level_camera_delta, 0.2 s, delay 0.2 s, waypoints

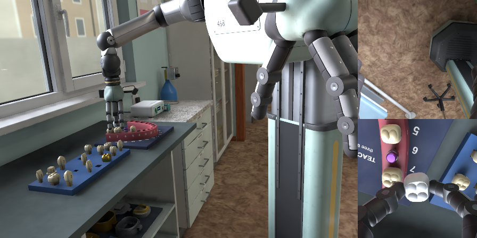R -270 292 1203, -1 100 1, 12 1 -99, 24, tips 0 -22 144, 23 78 145, 0 19 146, -23 78 145. L 131 91 325, 0 100 0, -43 0 90, 126, tips 0 76 145, 23 -74 147, 0 -74 147, -23 -74 147. Base. Camera 403, -2 24 97, 100 7 0

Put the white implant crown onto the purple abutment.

R524502535500522500486t500508498i500500500m500489497r500500500 L500500500 B500500500
